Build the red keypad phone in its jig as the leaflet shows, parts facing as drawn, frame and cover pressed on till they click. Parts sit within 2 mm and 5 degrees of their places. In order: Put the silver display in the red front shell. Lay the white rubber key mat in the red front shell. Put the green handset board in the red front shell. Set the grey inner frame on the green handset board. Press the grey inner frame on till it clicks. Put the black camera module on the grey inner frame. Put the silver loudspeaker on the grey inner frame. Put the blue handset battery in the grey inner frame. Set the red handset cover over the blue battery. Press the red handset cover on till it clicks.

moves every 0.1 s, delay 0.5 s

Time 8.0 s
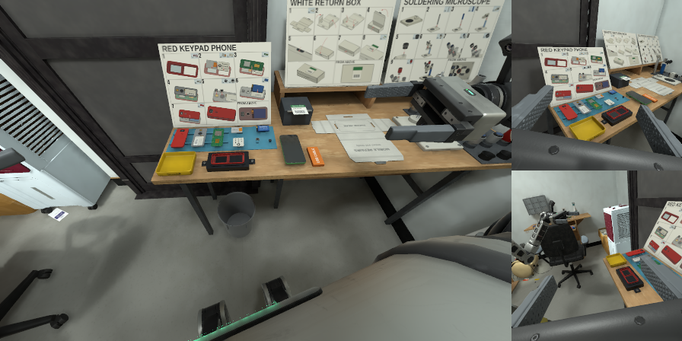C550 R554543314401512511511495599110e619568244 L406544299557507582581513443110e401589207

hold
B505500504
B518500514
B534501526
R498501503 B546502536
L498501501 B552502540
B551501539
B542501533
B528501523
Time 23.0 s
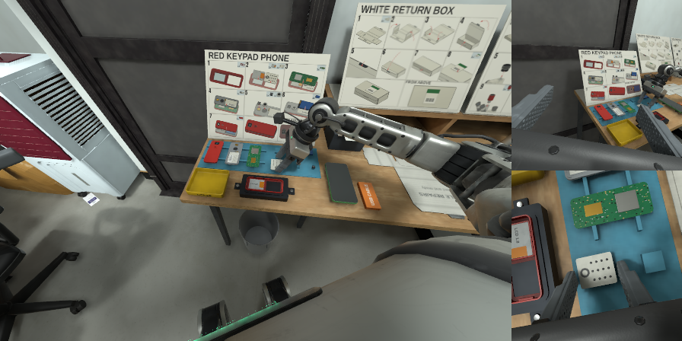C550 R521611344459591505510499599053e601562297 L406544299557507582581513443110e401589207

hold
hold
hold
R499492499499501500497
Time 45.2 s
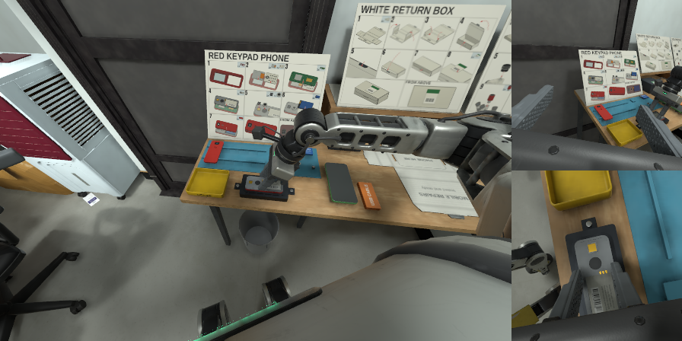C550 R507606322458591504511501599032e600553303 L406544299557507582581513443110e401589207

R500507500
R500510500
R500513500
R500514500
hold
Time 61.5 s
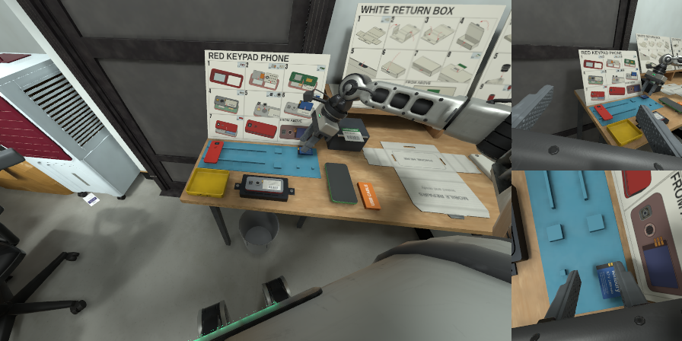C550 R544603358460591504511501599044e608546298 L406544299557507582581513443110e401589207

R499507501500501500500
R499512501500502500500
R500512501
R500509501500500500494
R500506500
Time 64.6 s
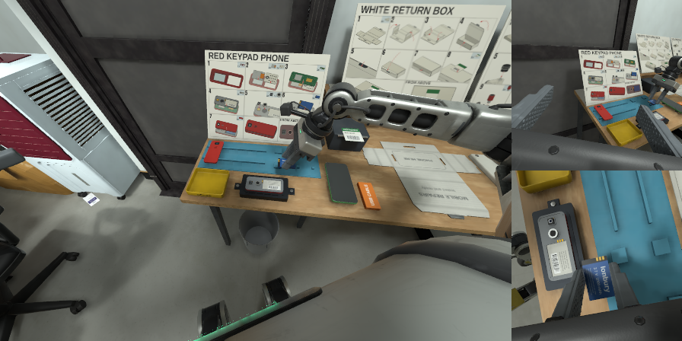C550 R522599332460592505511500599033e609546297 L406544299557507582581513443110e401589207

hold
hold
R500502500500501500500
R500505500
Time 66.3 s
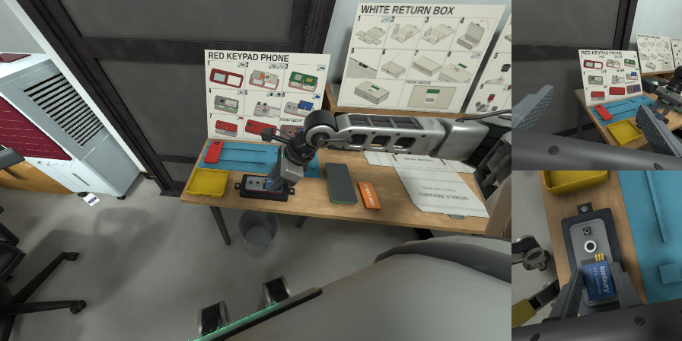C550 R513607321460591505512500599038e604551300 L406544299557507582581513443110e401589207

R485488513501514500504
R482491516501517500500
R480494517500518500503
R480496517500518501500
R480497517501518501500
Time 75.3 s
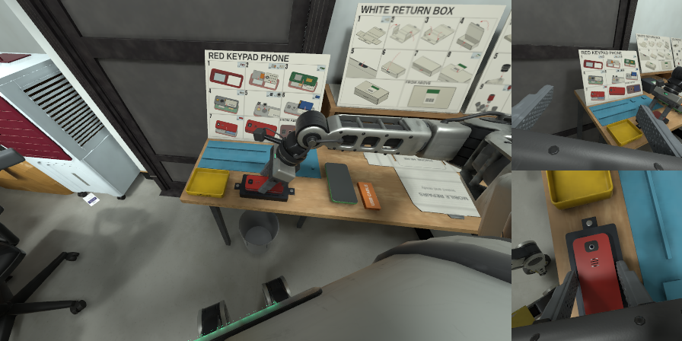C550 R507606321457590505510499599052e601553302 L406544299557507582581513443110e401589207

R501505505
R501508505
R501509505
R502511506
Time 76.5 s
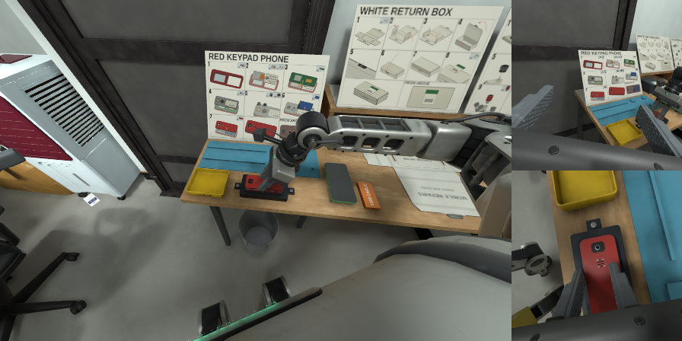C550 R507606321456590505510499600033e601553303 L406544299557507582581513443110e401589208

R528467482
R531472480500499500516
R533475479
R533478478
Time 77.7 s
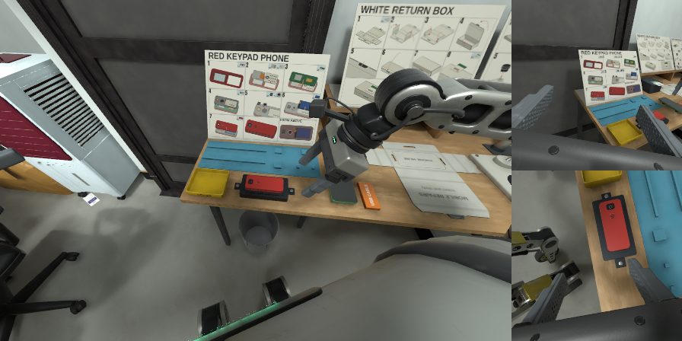C550 R531581306456590505510499600080e622533278 L406544299557507582581513443110e401589207

hold
hold
hold
hold
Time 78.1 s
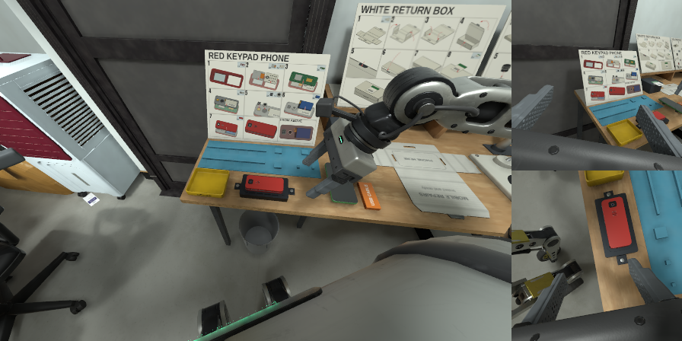C550 R532581306456590505509499600080e623532276 L406544299557507582581513443110e401589207

hold
hold
hold
hold
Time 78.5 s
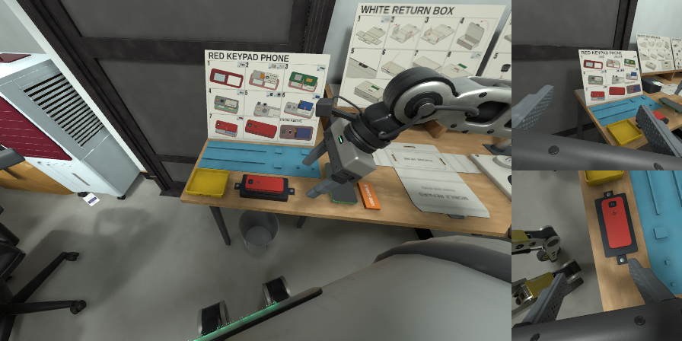C550 R532581306456590505509499600080e623532276 L406544299557507582581513443110e401589207

hold
hold
hold
hold
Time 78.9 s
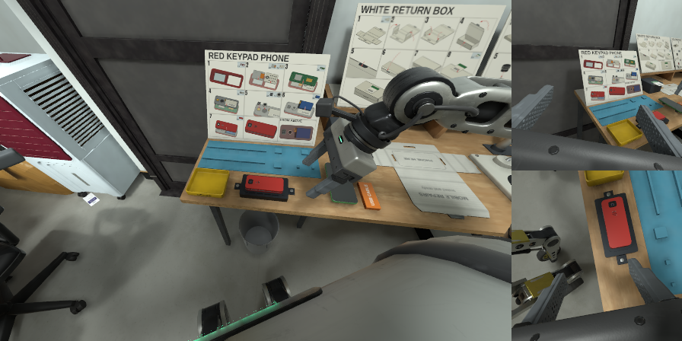C550 R532581306456590505509499600080e623532276 L406544299557507582581513443110e401589207

done
